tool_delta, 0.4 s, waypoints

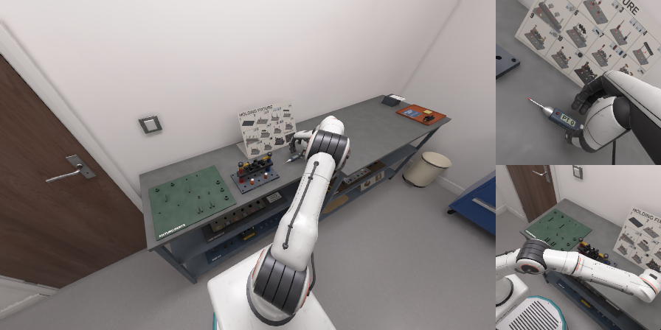R 319 695 814, 0 100 0, -52 0 86, 44, tips 21 34 177, 34 99 178, 9 99 178, -14 57 94, -31 56 84. Base. Head -28 45. Camera 745, 0 70 71, 100 0 0

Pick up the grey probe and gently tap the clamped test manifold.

R503500526500500500499t500500500i500500500m500500500r500500500l501500500 B500500500 E500500
